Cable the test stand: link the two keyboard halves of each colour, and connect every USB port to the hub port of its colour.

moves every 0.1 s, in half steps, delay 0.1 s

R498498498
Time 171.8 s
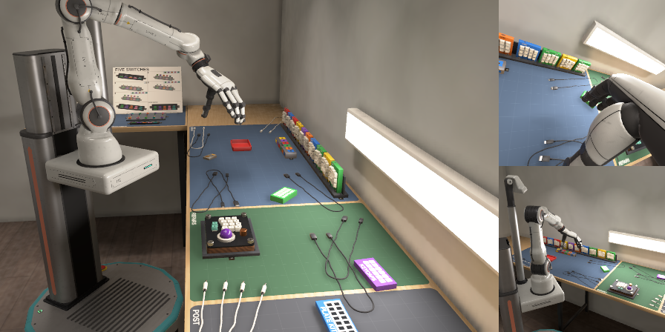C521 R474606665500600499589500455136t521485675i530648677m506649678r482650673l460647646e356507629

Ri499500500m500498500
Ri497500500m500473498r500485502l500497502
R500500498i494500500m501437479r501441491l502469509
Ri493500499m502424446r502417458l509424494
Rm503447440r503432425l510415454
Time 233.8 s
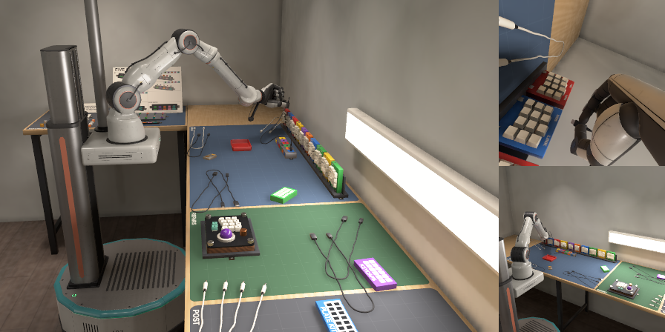C521 R552631823595527515486493599000t526554655i526579656m509564589r486561579l469560572e430543737

R499496490 B500503500
B500503500
hold
hold
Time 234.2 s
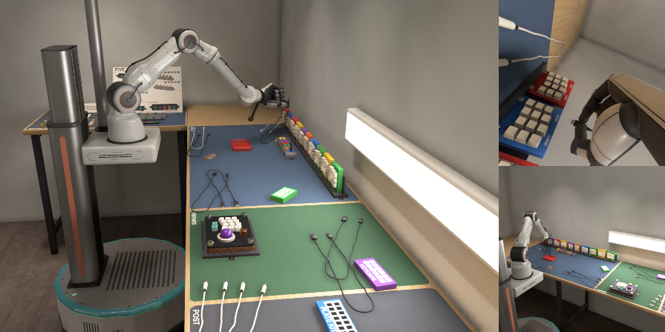C521 R552631823595527515486493599000t525554655i526580657m509564589r486561579l469560572e430542738

hold
hold
R502500500498514498500
R504504501498528496500
R503506506496532497500t501512492i501493497
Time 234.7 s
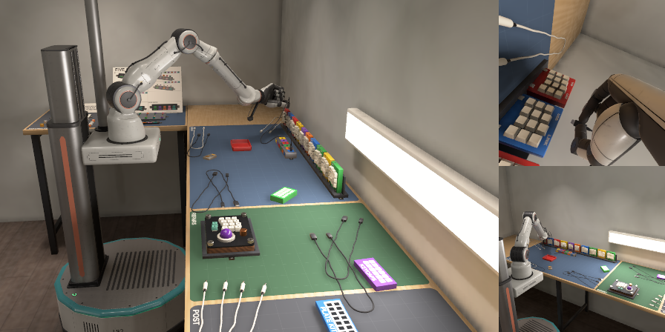C521 R552631823596526509493494600000t525554655i526580657m509564589r486561579l469560572e429543739

R504508501496534497500t501514490i501491496
R504508501496534497500t502516489i502489495
R504508501494534497500t502518488i502488494
R504506503494534497500t502520487i502486493
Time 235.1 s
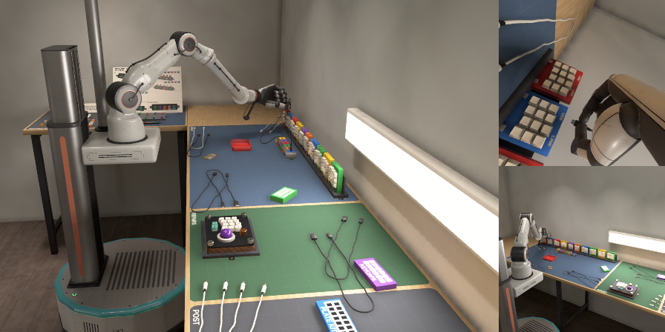C521 R554633822596524485517496599000t525554655i527579657m509564589r486561579l469560572e426546747

R502508504496532497500t503522486i503484492
R500506500498520496500
R498502498498508498500
Rt503520487i499486494
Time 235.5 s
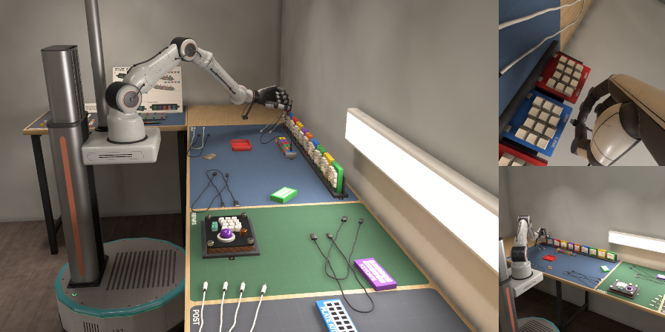C521 R555634822592521467534499594000t525554655i531579656m509564589r486561579l469560572e425552754

Rt503516489i497491496m500501499r499501499
Rt503512492i496494498r499501498l500500499
Ri498494498r499501499
Rt504512492i500495498l501500500
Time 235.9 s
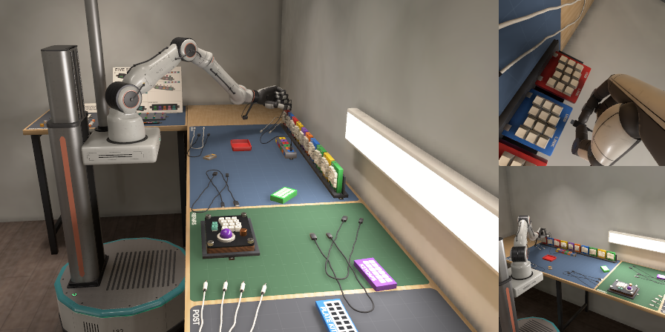C521 R555634822592521467534499594000t524554655i526579657m509565588r485562578l468560571e425553754

R500496498500506502500t503511493m500499501l501500501
R500498500499516508500
R499500504500522514500r500499500
R497500504500524516500t503513492i501493498
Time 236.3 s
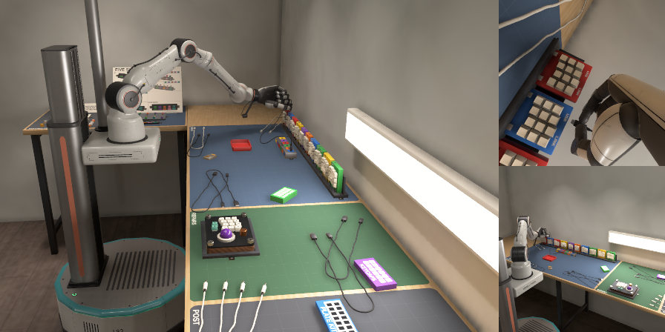C521 R555635822588525459542501591000t525554655i526579656m509564589r485562579l468560572e425554756

R496500502499520512500t503514491i501491497
R496502500t503516490i501490496
R498502500t502515491i501491496
R500500498t502511494i501496499m500501499r500501499
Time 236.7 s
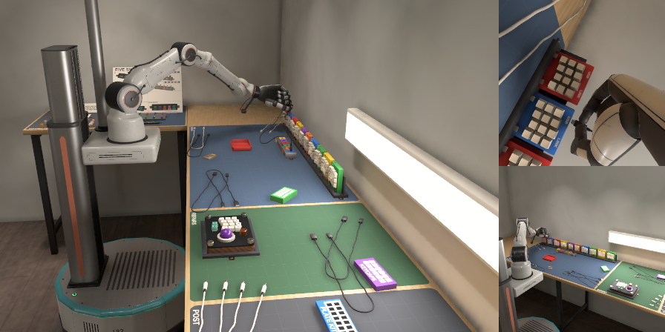C521 R555636822581530450551505586000t525554655i526579656m509564589r485561579l469560572e424558759

Rt502510494
R502498498
R500498498500502500500m500500501
R498500498500508500500
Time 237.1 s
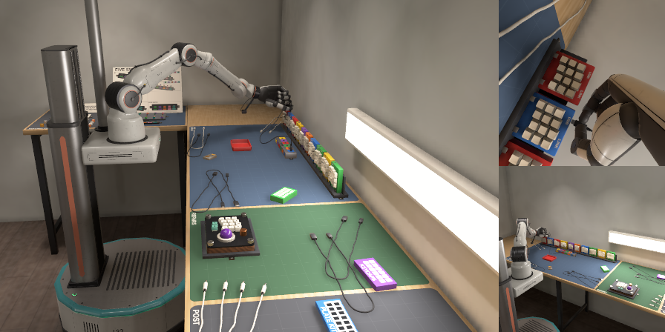C521 R555636822581530450551504586000t525554655i526580657m509565588r486562579l469560572e425559759

R496500499500502500500
R498500496500490500500i501494498r500499500
R497500494500488500500t502512493i501492497
R498502496500498500500t502513492i501491496
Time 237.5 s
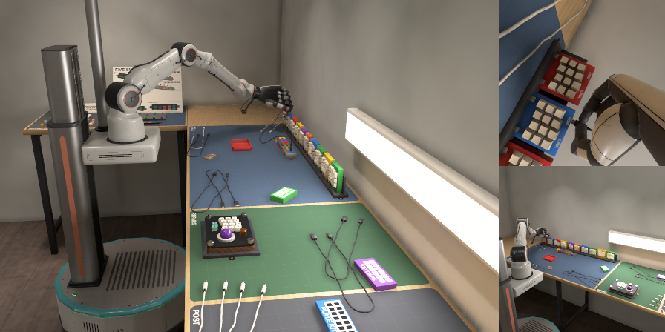C521 R555636822582530451550504587000t525554655i526580657m509565589r486561579l469560572e425559759

R498502498500504500500t502515491i501489495
R498502498500504500500t503516490i502488494
Rt504518489i503486493
hold
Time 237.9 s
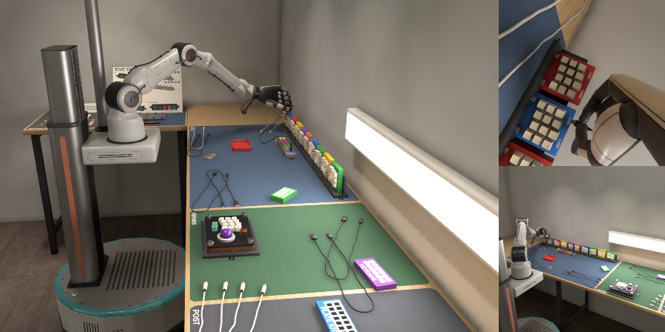C521 R555636822581530450551504586000t524554655i526580657m509565589r486561579l469560572e425559759

hold
hold
R496504499502500498500
R496508497503500496500
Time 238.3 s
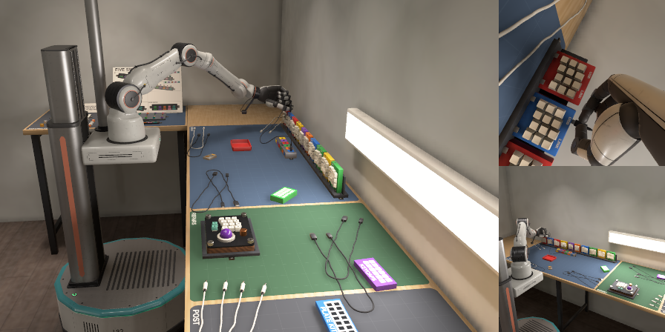C521 R555636822581530450551504586000t525555655i527580657m509565589r486561579l469560572e425559759

R496510497
R496512499
hold
hold
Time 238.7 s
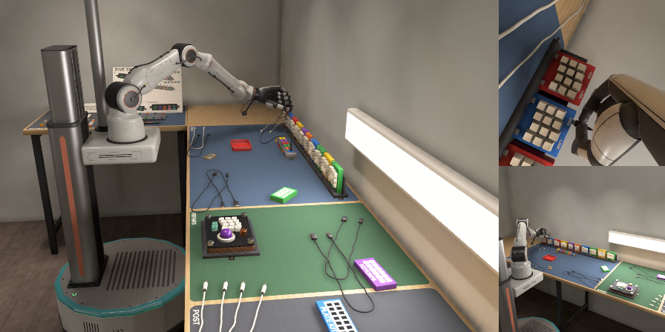C521 R555637822582529451551502586000t524555655i527579657m509565589r486561579l469560572e425560760

hold
R495510495503500496500t505520487i502484492
R493510495505500489500t505521487
R494510497503500492500
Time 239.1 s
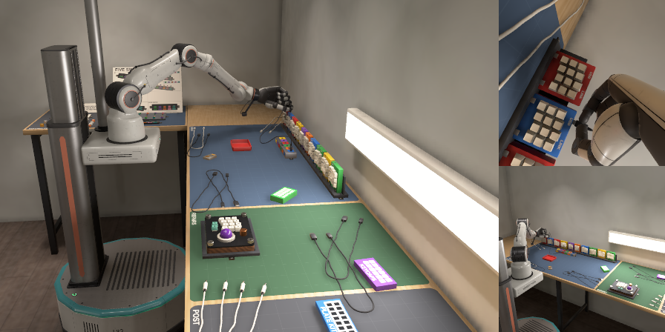C521 R555637822583528451551499586000t524555655i526579656m509565589r486561579l469560572e425560760

R496512499t506521486
hold
R498514496
hold
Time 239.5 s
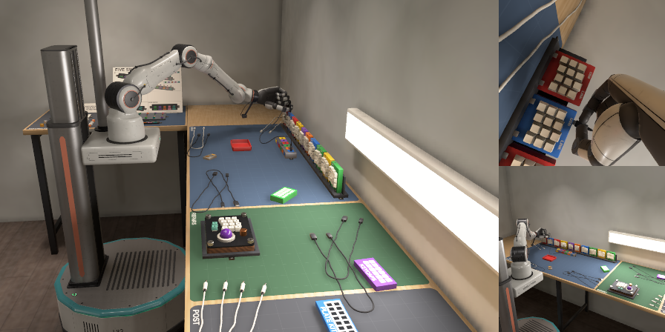C521 R555637822584525451551497586000t524555655i526579656m509565589r486561579l469560572e425561760

hold
R496514499498500500500t507529480i505477486m500499500l501499501
R496516499t508531478i506475485
R496516499498500500500
R496518497
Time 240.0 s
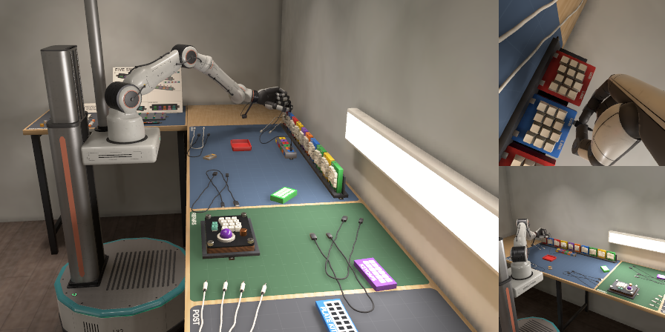C521 R555637822584525451551497586000t523555655i526579656m509564589r486561579l469559572e425561760

R498520496
R498522496
R498524496t506530480i506473481
R498526496
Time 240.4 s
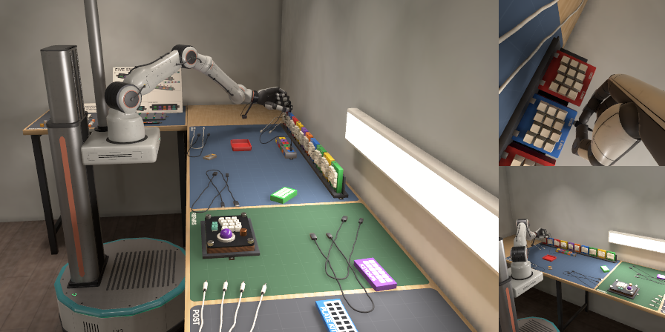C521 R555637822584524451551497586000t523555655i526579656m509564589r486561579l469559572e425561761

hold
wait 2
R498516496
R498514496
R496514497500506496500
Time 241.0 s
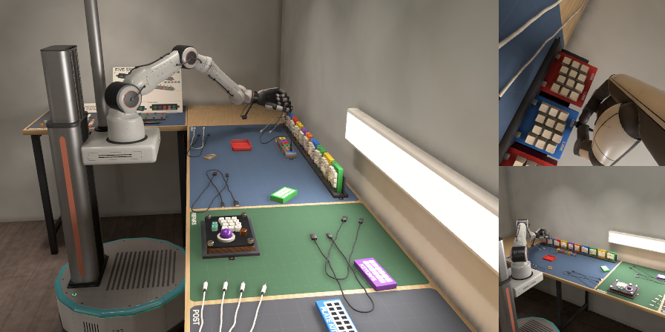C521 R555638822584524451551497586000t521555655i526579656m509564589r486561579l469559572e425562761

R496514499499512492500
R496516499499510494500
R496518497
R498520496
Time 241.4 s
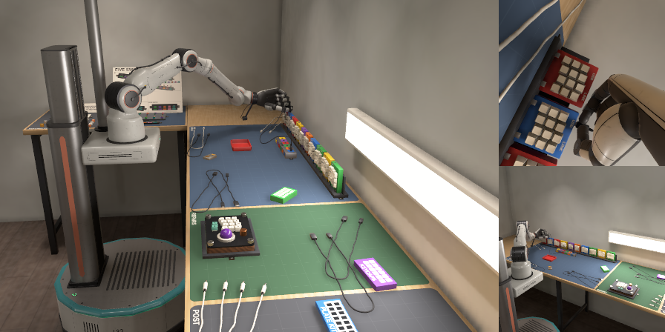C521 R554638822582521446556495583000t521555655i526579656m509564589r486561579l469559572e425566763

R498522496
R497524494
R498528496
R498530496
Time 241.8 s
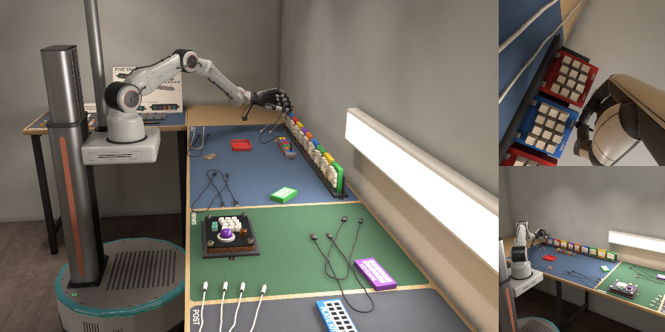C521 R554638822582520446556494583000t520555655i526579656m509564589r486561579l469559572e425566763

R497528494
hold
hold
R495518495
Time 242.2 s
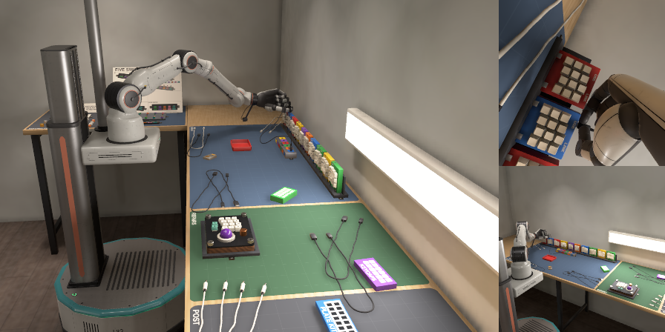C521 R555639823582520446556494583000t518555655i526579656m509564589r486561579l469559572e425567763

R495514495500498502500
R497512492504486500500
R495512489508476497500
R495514491508482499500
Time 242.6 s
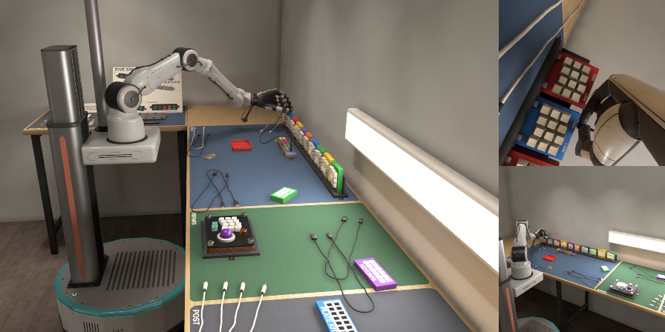C521 R555639822585521452550492586000t518555655i526579656m509564589r486561579l469559572e425565762

R497518492
R497520494
R498522496
R498526496
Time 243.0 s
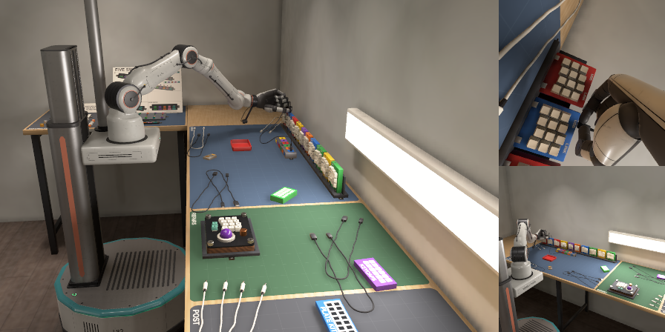C521 R554639822588521457545489588000t518555655i526579656m509564589r486561579l469559572e426561760

R497528494
R497530494
R497532494
hold
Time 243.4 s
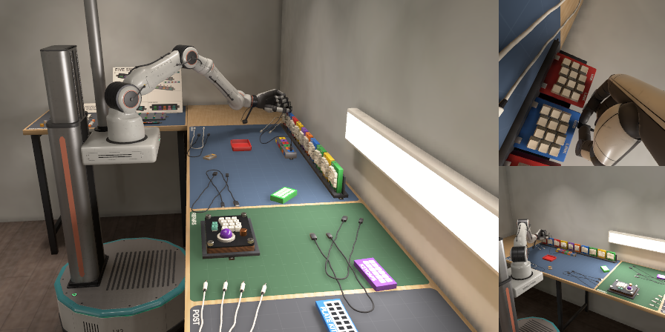C521 R555639822588521457545489588000t517555655i526579656m509564589r486561579l469559572e426562760

hold
hold
R495522495t512528482i506474482l500501500
R495514495t511525485i505477485r500501500
R495508495t511522486i505478486
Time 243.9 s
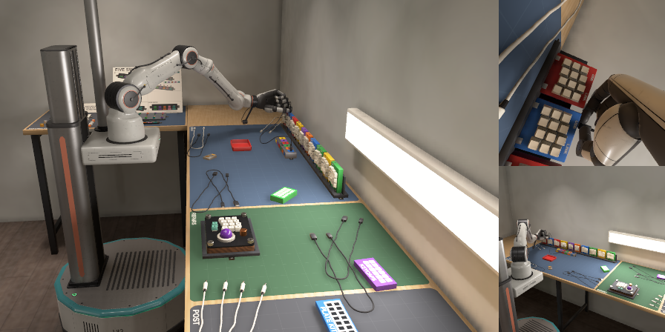C521 R555640822588521458545489588000t517555655i526579657m509564589r486561579l469559572e426562760

R495504495t510521487i504480487
R495500495t510520488i504481488
R495498495t510519489i504482489
hold
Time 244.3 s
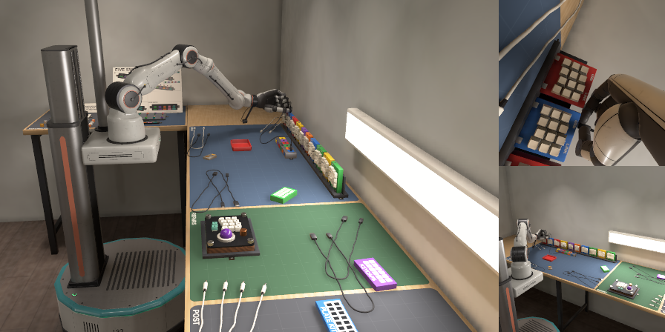C521 R555639822588522457545489588000t518555655i527579656m509564589r486562579l468560572e426561759

R497498494t509518489i504483490
hold
Rt508518490
hold
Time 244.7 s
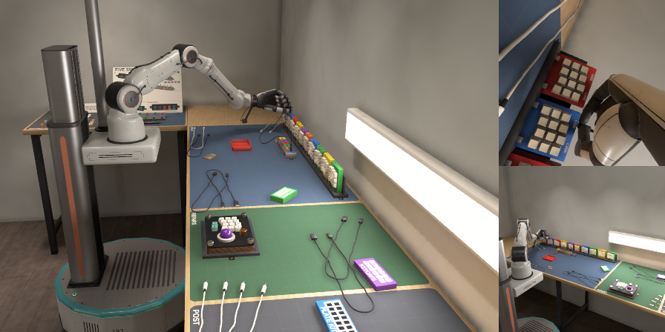C521 R554639822588522457546490588000t519555655i526579657m509564589r486562579l468560572e426560759

R498496496
R498494496
hold
hold
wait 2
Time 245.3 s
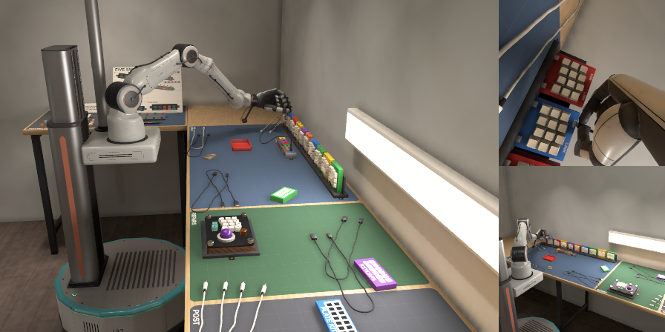C521 R554639822588522457545490588000t519554656i526579656m509564589r486562579l468560572e426560759

R498490496
R495484495t506518490i503484491
R487480494505496507500t506518489
R479480493512492515500t505514492i502488494m500501499r500500499
R475484491519492520500t504511493i501491495l501500499
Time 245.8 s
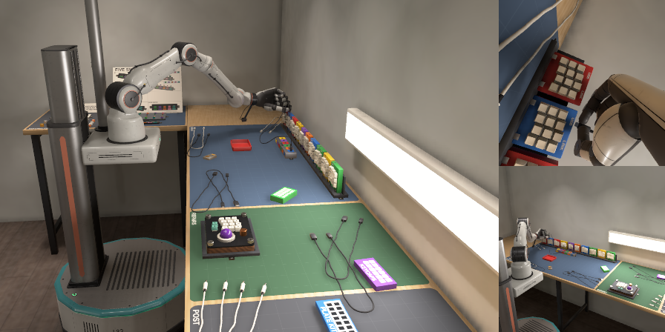C521 R553637822588524459545490589000t519554656i526579656m509564589r486562579l468560572e425557758

R474496489521492526500t505513492i502489494l501500500
R475500491522492528500t505515491i502488493
R473500491524492529500t505517490i503486492m500499501
R470502490524494531500t505519489i503485491
